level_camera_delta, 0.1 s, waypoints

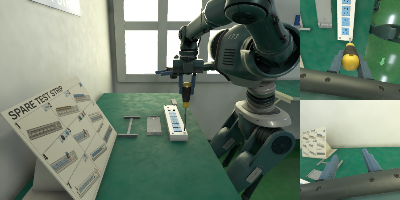R 60 197 1181, -90 6 -44, -44 2 90, 58. L 141 192 736, 0 100 0, 99 0 -16, 32. Base. Camera 402, 0 30 96, 100 0 0

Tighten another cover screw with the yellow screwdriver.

R501500500 L500500500500445500468 B500500500
